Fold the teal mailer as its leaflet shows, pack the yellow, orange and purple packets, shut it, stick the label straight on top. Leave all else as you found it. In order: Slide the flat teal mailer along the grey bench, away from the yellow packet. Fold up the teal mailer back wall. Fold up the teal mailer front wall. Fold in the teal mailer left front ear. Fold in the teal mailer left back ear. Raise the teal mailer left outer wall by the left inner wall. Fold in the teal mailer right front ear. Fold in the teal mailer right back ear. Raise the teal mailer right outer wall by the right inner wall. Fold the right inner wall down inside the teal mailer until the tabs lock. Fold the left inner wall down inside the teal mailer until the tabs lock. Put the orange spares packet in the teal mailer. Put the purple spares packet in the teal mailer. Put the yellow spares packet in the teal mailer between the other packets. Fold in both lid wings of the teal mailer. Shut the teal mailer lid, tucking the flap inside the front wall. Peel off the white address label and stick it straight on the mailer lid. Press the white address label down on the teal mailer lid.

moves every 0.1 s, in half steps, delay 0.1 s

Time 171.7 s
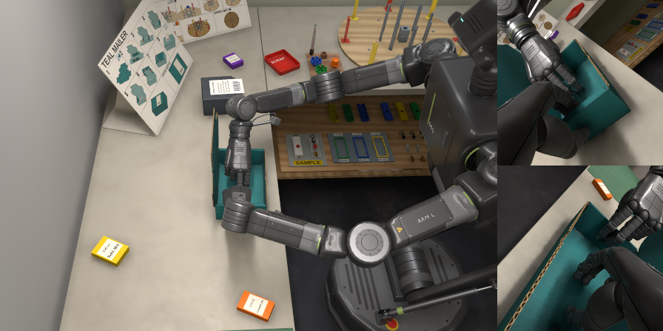C548 R500786490494600498500498400039t515522624i524576625m506576626r490540565l479539558e566746550 L499781455495598520493520402003t515458621i522440625m505440624r490457557l478459551e570735400

L500488507520500499500
L500488507514500500500
hold
L501488506
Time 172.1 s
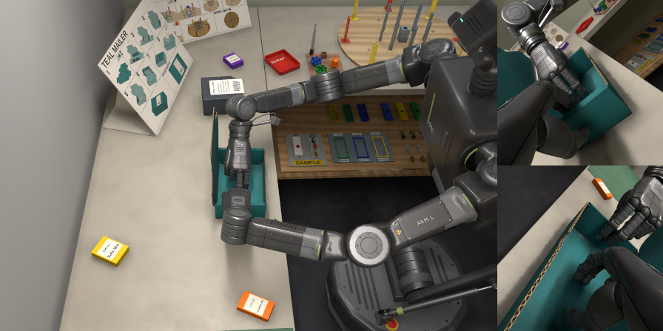C548 R499786490494600499500499400040t515520624i524574625m506576626r490540565l479539558e566746551 L499781456495595531493530405003t515458621i522440625m505440625r490457557l478459551e570737401

hold
hold
L500494507487500501500
L498500511473500502500
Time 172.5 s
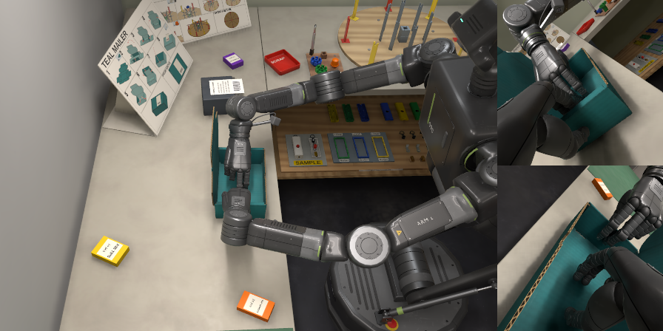C548 R500786490494600499500499400040t515520624i524574625m506576626r490540565l479539558e566746551 L499781456495596528493528404003t515458621i522440625m505440625r490457557l478459551e570736400

L499506513465502503500
L499514513463502502500e484472521
L499520513463500502500e485474524
L497526512464500501500e487480532
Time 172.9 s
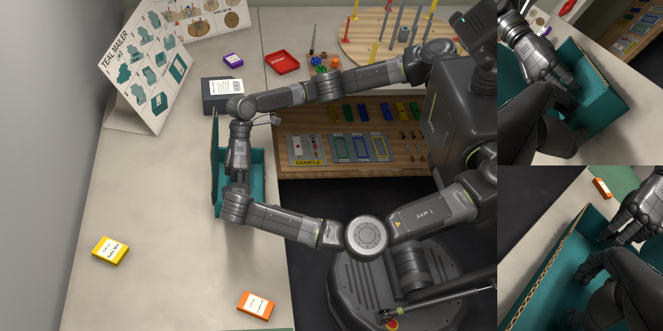C548 R500786490494600499500499400040t515520624i523574625m506576626r490540565l479539558e566746550 L499782457493600505492504400003t516458622i522440624m505441624r490457557l478459551e567730403

L496528509476500501500e492492523
Lt503475488i499513495m501512495r500500499
L498526503t501491497i500504499m500503499
Lt500499500i500499501m499499501r500500501
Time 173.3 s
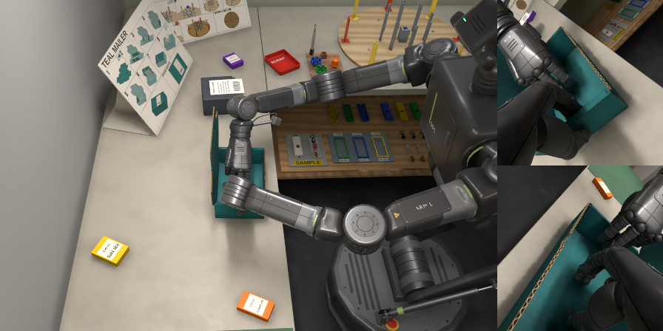C548 R500786490494600499500499400040t514520624i523573625m506576626r490540565l479539558e566746550 L498782457492600495492495400004t516461622i523441624m506442623r490457556l478459551e566728406

Lt499500499i499498500m499498500r500500501
Lt499500499i499497500m500497500r500500501
Lt499499499i500496500m500496500r500500501
Lt499504500i500493501m500493501r500501502l500501501
